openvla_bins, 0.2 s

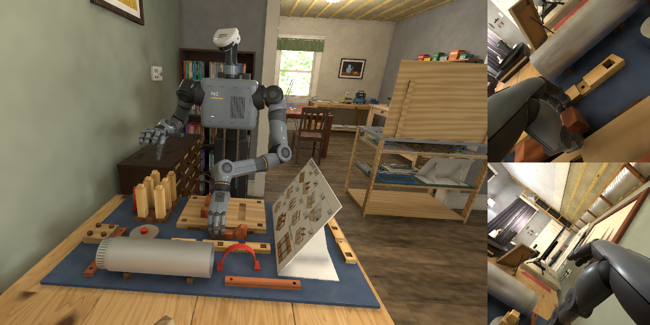R -367 -51 985, -1 87 -49, 5 -49 -87, 96, tips 17 -13 122, 29 106 123, 6 107 125, -18 107 121. L -110 244 919, -4 94 34, 5 -34 94, 44, tips 17 -17 123, 26 -77 125, 6 -77 125, -15 -77 121. Base. Camera 1322, 5 -94 -34

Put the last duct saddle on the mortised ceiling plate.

128 128 128 128 128 128 255 128 128 128 128 128 128 128 128 128 128 128 128 128 128 128 128 128 128 55 128 122 128 128 135 128 128 134 128 128 134 128 128 128 128
